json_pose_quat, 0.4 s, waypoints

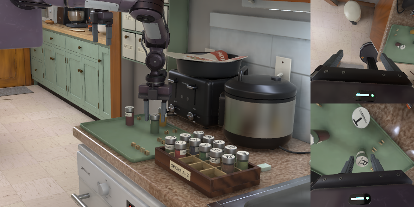R 504 -168 63, 0 0 -100, 68 -74 0, 48. L 510 242 291, 0 0 -100, 0 -100 0, 110. Base. Camera -370 -1468 527, 54 80 -25, 83 -55 1
{"right": {"position": [0.504, -0.168, 0.063], "rotation": [0.000, -0.932, -0.364, -0.002], "gripper": 0.048}, "left": {"position": [0.510, 0.242, 0.291], "rotation": [0.000, -1.000, 0.000, 0.001], "gripper": 0.110}, "base": [0.000, 0.000, 0.000]}

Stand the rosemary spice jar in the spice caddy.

{"right": {"rotation": [0.001, -0.933, -0.361, -0.001], "gripper": 0.022}}
